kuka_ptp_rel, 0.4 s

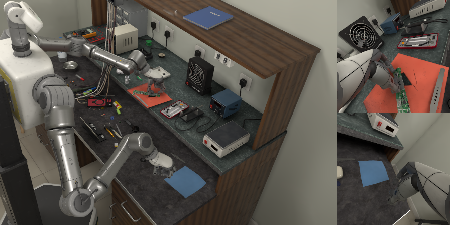R joints -20 42 2 132 9 -87 64, 388 -520 134, 0 0 -100, 69 -72 0, 8, tips 17 33 122, 19 68 124, 7 47 80, -11 44 71. L joints 63 26 -69 85 48 -50 39, 715 -65 174, -2 -11 -99, -78 62 -5, 9, tips 17 -32 122, 18 -68 124, 7 -48 72, -11 -45 63. Torso joints 772. Base. Camera -344 -1241 1341, 55 55 -63, 75 -65 9

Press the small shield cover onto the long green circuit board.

R: PTP_REL {A1 -0.06, A2 -0.04, A3 0.00, A4 -0.10, A5 -0.03, A6 0.16, A7 -0.02}
R: GRIP(8.2)
L: PTP_REL {A1 3.25, A2 0.25, A3 -2.08, A4 1.25, A5 1.68, A6 -5.67, A7 0.84}
L: GRIP(9.6)
L: SET_thumb({thumb_x 0.0, thumb_y -2.0, thumb_z -0.2})
L: SET_index({index_x 0.1, index_y -1.3, index_z 0.1})
L: SET_middle({middle_x 0.0, middle_y 1.0, middle_z 4.0})
L: SET_ring({ring_x 0.0, ring_y 1.0, ring_z 4.1})
